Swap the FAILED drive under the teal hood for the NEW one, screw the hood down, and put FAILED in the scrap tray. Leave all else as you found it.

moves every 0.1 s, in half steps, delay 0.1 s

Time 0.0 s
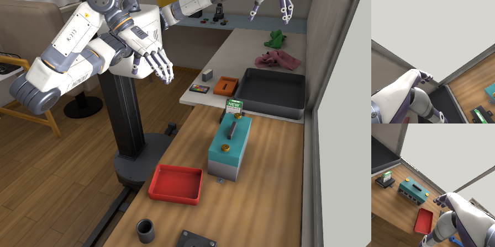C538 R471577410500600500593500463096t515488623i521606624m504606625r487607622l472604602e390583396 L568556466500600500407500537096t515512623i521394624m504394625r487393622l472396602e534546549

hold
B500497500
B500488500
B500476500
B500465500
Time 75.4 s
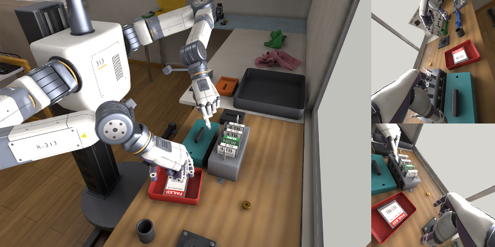C538 R487618350500600500599500510054t515499625i515594626m506544574r490540566l479539559e384571320 L509627423509600502488499599066t515509624i515398625m506456574r490459564l479461559e516564526

L488560511499576516500l500500501
L497562502500568513500r500501501
L500552500500554510500
L500532500500532507500
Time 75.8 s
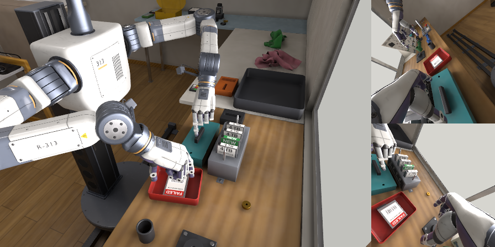C538 R487619350500600500599500510054t515499625i515594626m506544574r490540566l479539559e384571320 L508638424501600500533500594066t515509624i515398625m506456574r490460566l479461560e518577527

hold
hold
hold
hold
L500510500
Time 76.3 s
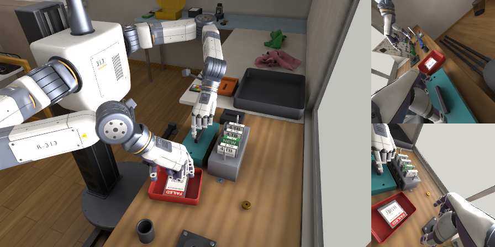C538 R487618350500600500599500510054t515499625i515594626m506544574r490540566l479539559e384571320 L507640424500600500539500592066t515509624i515398625m506456574r490460566l479461560e518579526

L500520500
L500532500e501506494
L500536500e502508499
L500534500
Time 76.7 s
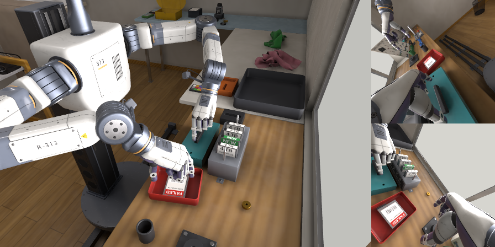C538 R487619350500600500599500510054t515499625i515594626m506544574r490540566l479539559e384572320 L507644424500600500538500592066t515509624i515398625m506456574r490460566l479461560e518581525

L500526500
L501518502
L500506500
hold
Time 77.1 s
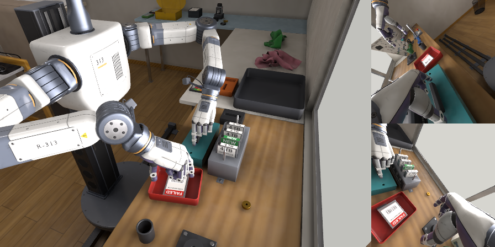C538 R487619350500600500599500510054t515499625i515594626m506544574r490540566l479539559e384571320 L508649424500600500538500592066t515509624i515398625m506456574r490460566l479461560e518583525

hold
hold
Lt500495500i500504500
hold
Lt500495500i500505500
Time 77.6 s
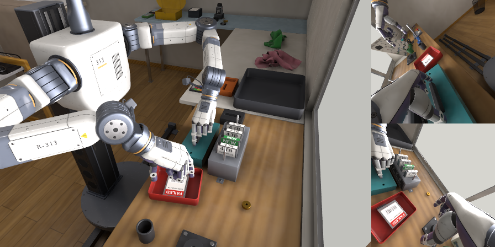C538 R487619350500600500599500510054t515499625i515594626m506544574r490540566l479539559e384571320 L507649424500600500538500592059t515504624i516403625m506456574r490460566l479461560e519583525

Lt500495500i500505500
Lt500499500i500506500
Li500505500
Li500505500
Lt500495501
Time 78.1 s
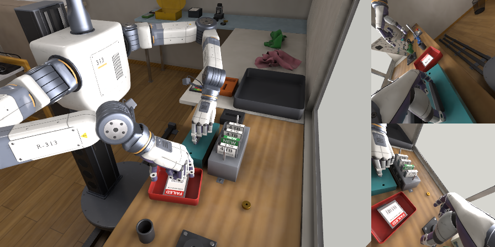C538 R487619349500600500599500510054t515499625i515594626m506544574r490540566l479539559e384571320 L507649424500600500538500592054t515502624i516410625m506456574r490460566l479461560e519583525

Lt500486501i500512501m500500498r500499498l500500498
Lt501477501i501520500m500500497r500500497l501500497
Lt501476500i501523499m500500497r500500497
Lm500500497r500500497l501499497
L500494500m500500497r500500497
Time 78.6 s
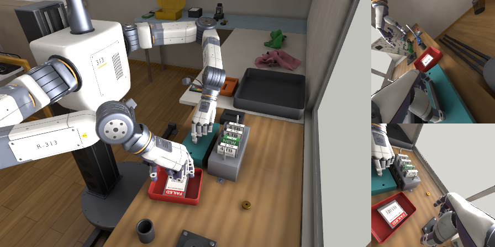C538 R487619350500600500599500510054t515499625i515594626m506544574r490540566l479539559e384571320 L507649424500600500538500592051t515500625i515411626m506456571r490460563l479461557e519583525

L500480500m500500497r500500497l500500498
L500450500m500500497r500500497l500500498
L500414500
L500382500t500478500m500500497r500499498l500499498e495444506
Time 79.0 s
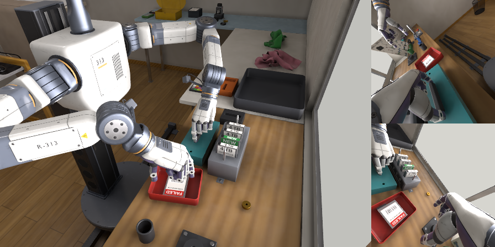C538 R487619350500600500599500510054t515499625i515594626m506544574r490540566l479539559e384571320 L507643424500600500538500592051t516500625i515411626m506456567r490460559l479460554e518579526

L500368500e492434506
L511368492m500500497r500499498l500499498e494440495
L530378480e497452480
L558406464e502464456
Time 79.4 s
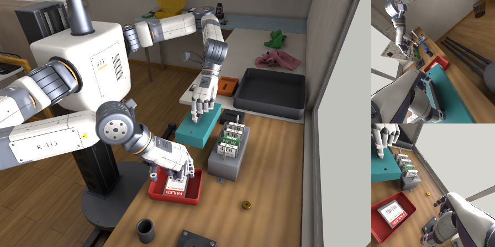C538 R487618350500600500599500510054t515499625i515594626m506544574r490540566l479539559e384571320 L509618423500600500538500592051t515500625i515411626m506456564r490459557l478459551e517568525

L587446446500498500500m500499499r499498499l500499500
L603482437
L606506435
L583526450e506522428
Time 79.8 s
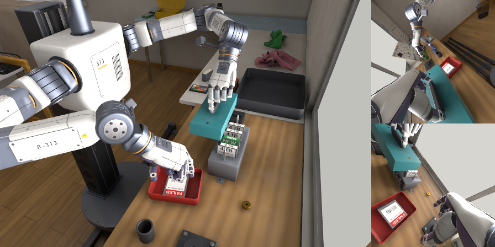C538 R487619349500600500599500510054t515499625i515594626m506544574r490540566l479539559e384571320 L526608413499600500538500593052t515500625i515411626m506455562r490457556l478458551e519568511

L548544471e503522460
L520554490
L504558499
L501550502
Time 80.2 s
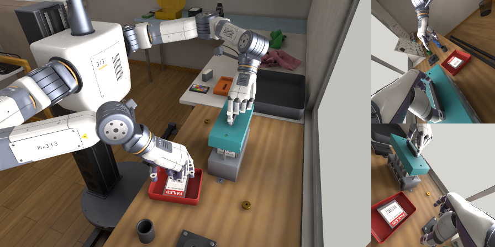C538 R487619350500600500599500510054t515499625i515594626m506544574r490540566l479539559e384571320 L535617408499600500538500593052t515500625i515411626m506455562r490457556l478458551e520573505

L500542500
L499528498
hold
hold
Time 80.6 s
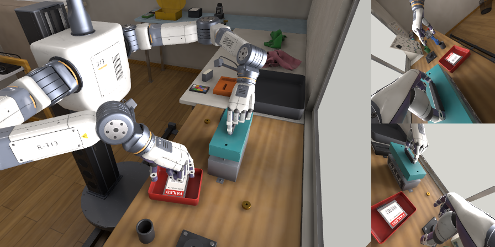C538 R487619350500600500599500510054t515499625i515594626m506544574r490540566l479539559e384571320 L535625407500600500538500593052t515500625i515411626m506455562r490457556l478458551e520577505

hold
hold
hold
L500502503
L500506503
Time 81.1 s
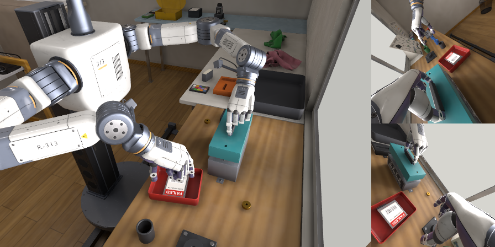C538 R487619350500600500599500510054t515499625i515594626m506544574r490540566l479539559e384571320 L535625408500600500538500593052t515500625i515411626m506455562r490457556l478458551e520577506

L500512503
L500514500
L500516500
L500516500e500500500
